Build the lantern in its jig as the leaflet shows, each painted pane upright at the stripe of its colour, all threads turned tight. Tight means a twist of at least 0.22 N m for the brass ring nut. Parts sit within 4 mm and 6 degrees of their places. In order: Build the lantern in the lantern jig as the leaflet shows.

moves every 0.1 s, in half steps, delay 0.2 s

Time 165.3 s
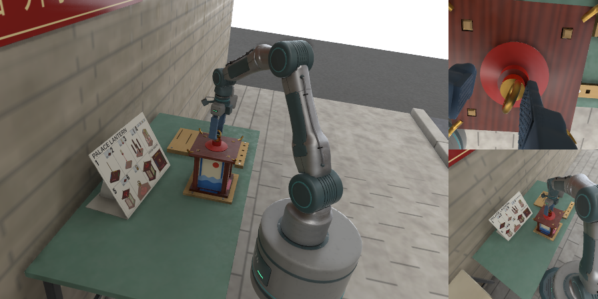C531 R514683574501600500518500598050e559574504

R482496495500380500500
R483496487500380500500
R485498481502378501494
R493498478502378501500
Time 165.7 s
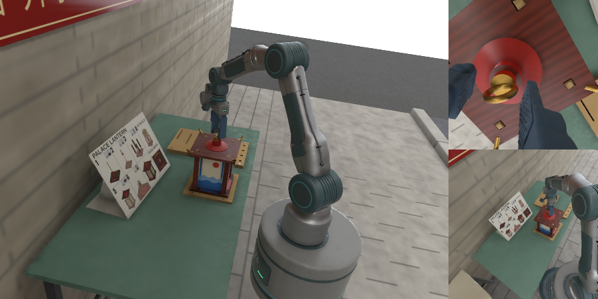C531 R510683575501600500443501582050e558575505

R501496477500380500481
R509496479498380501500
R514496485498388500478
R518496493500428500500
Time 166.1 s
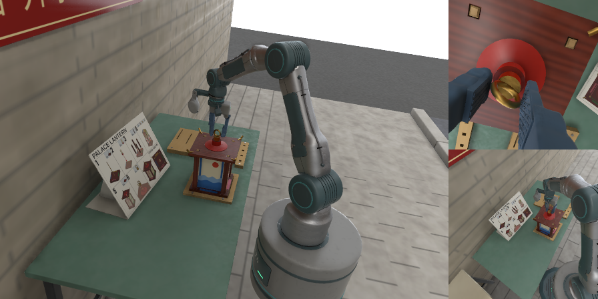C531 R509683570501600500400501495032e558573501

R518496501500482500483
R513498505500546500500
R505496504499596502500
R501494504500620500500
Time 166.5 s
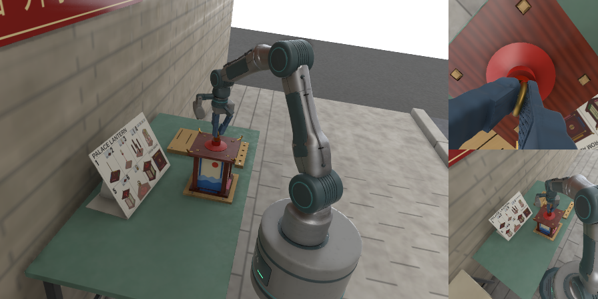C531 R513683570501600500403501477006e559572501

R502494504500624500500
R505494503500624500500
R506494504500624500500
R507494502500622500500
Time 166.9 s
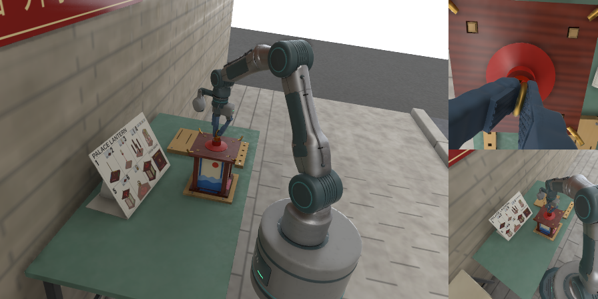C531 R513683571500600500421500561006e559572501

R507494501500622500540
R507494499500622500540
R509494498500620502540
R508494496500620502540
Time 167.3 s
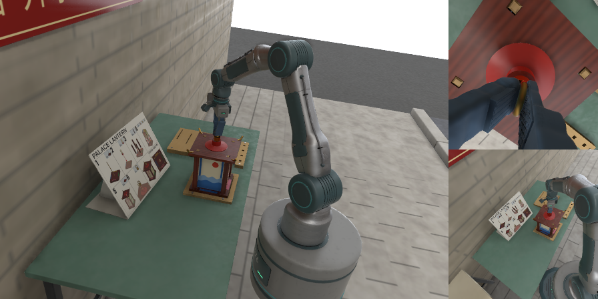C531 R513683571501600500488500599006e560572501

R505498495500614500528
R503498497500572500500
R500498497500526500500
hold
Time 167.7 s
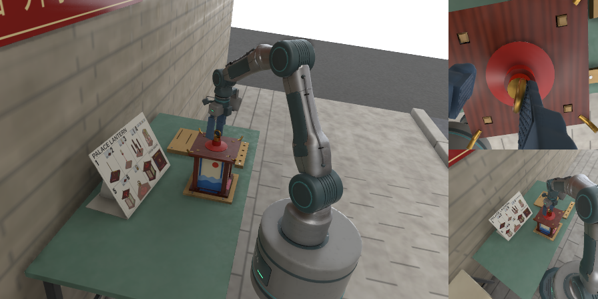C531 R514683571500600500565500576050e560572501

hold
hold
hold
R504498510500450500500
R504498521500400500500
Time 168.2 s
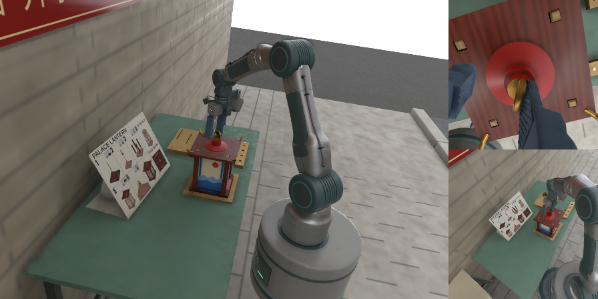C531 R514683571500600500569500573050e560572501

R498500524500378500500
R490498517500378500500
R483496505500378500500
R480496495500380500500
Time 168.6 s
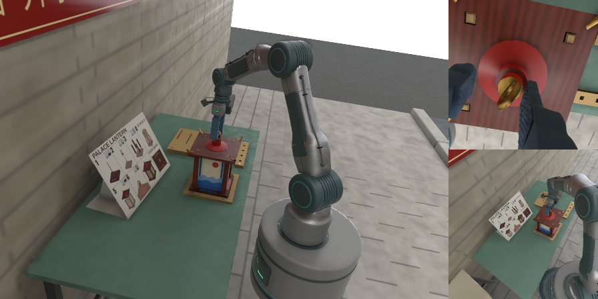C531 R514683575500600500517500598050e559574504

R483498485500380500500
R485498481500380500500
R490496478502378501500
R495496476501378502500
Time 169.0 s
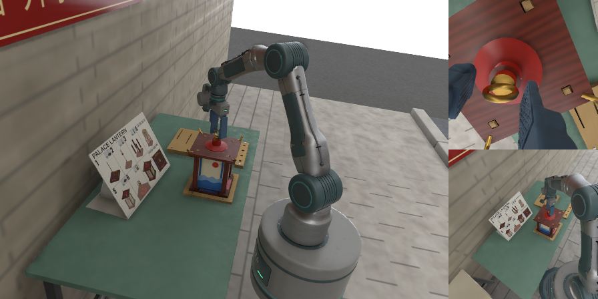C531 R509683574501600500426501567050e557575504

R501496476500380500500
R504498477498380500500
R509498476498380500500
R514498479500380500500
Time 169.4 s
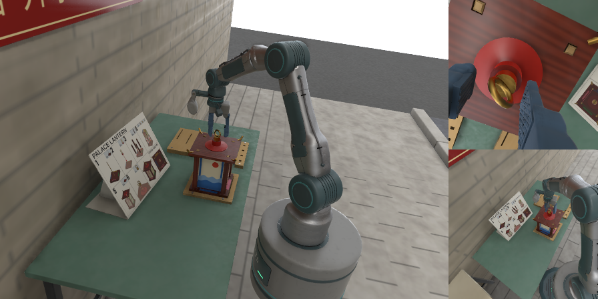C531 R508683570501600501400501495050e557573501

R519498481500380500500
R523496486500380500500
R526496491500378500500
R526498495499378498500
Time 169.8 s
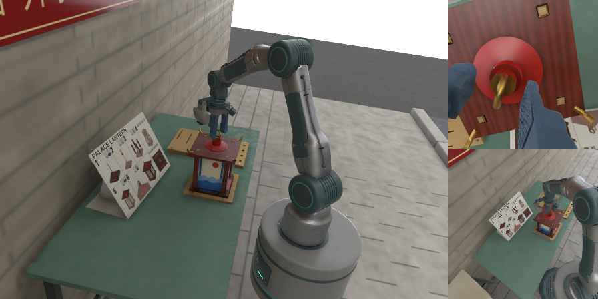C531 R511683565500600500451500413050e560571498

R524498500500380498500
R524496505500380500500
R524496511500380500500
R521498516501378498494
